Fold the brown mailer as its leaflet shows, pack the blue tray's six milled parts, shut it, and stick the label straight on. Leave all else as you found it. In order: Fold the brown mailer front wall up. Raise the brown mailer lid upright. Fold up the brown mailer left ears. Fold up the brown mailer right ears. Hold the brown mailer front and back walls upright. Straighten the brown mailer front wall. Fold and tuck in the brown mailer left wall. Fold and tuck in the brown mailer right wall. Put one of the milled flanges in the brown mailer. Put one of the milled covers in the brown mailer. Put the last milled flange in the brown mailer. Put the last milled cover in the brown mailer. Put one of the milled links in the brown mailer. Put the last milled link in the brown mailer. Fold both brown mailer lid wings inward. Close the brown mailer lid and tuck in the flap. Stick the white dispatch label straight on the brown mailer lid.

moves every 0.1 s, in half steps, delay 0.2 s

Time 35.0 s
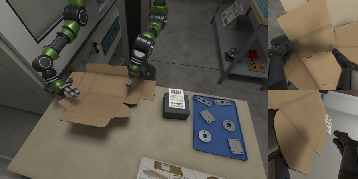C555 R419639330576524440540409514109t500436646i512562647m488562647e410594447 L500655366500600501441501419103t500561645i512440647m488441646e532615462

L557550486
R502492506498498501500 L528548493
R513462516490492506500 L507532502
R525430531479486513500
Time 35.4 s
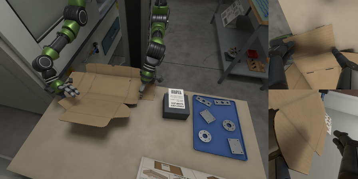C555 R420639330576524440540409514109t500436646i512562647m488562647e410594447 L511662363500600501446501416103t500561645i512440647m488441646e534615462

R532416548472486517500 Lm500500501
R530418559472488517500
R524430572474490517500t500499500 Lt500500501
R522438582474490515500 Li500502501
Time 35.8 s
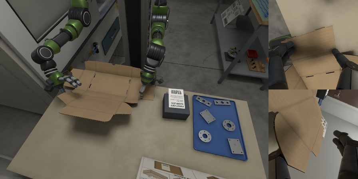C555 R424626338578523443546417530109t500436645i512562647m488562647e414602457 L511663362501600500446501416104t500561645i512439646m488440646e534615462

R521448591474492515500
R520456595475492514500 Lm500500501
R522466599475492514500
R523476603475492514500t500501500
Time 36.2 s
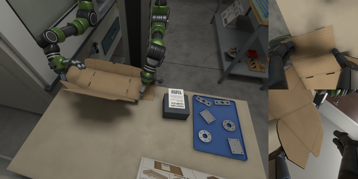C555 R427617351579523443552426543110t500435645i512562647m488562647e418608469 L511663362501600500446500416104t500561646i512439646m488440646e534615462

R523490607475492514500
R522502612475494514500 Li500503501
R522516610475494514500
R521524603477494513500 Lt500501500
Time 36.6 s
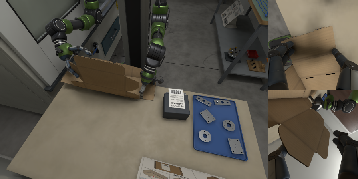C555 R431613370579522443557439555110t500435645i512562647m488562647e423615487 L511663362500600500446501416104t500561646i512439647m488440647e534615462

R515520570484496508500t500502501
R509510535t500503501
L501518504
Li500503500
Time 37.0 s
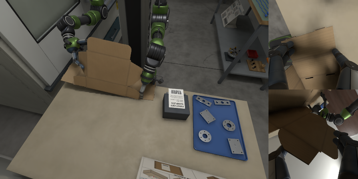C555 R434617386579520442559451564111t500434645i512562647m488562647e430617508 L511663362501600500445501416104t500561646i512440647m488440647e534615461

Rt500504501
R502504506500498500500
R509520535491496506500
R514540568485496510500t500504501
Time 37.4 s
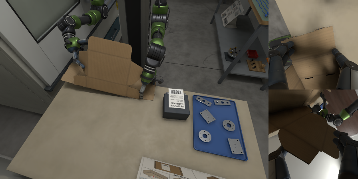C555 R434617386579520443559451564110t500435645i512562647m488562647e430617508 L511663362501600500445501416104t500561646i512440646m488440647e534615461

R519558587479496513500
R519570591479494513500
R517578586479494513500
R514580574481496512500t500502500
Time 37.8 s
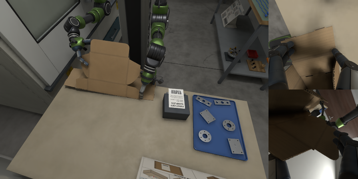C555 R437626400580520443560463571108t500437646i512562647m488562647e437615523 L511663362500600500445501416104t500561646i512440646m488440647e534615461

R510556548 Li500502501
R505524517t500501500 Lt500500499
R497470471509502494500
R490428431521504487500 Lm500501501
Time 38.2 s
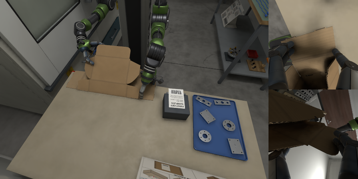C555 R439636409580519443561473575108t500437646i512562647m488563647e442612531 L511663362501600501445501416104t500562646i512441646m488440647e534615461

R483406397528506483500t500499500
R478408380531508481500 Lt500499501
R478422367531508481500
R475440359533508480500 Li500502501
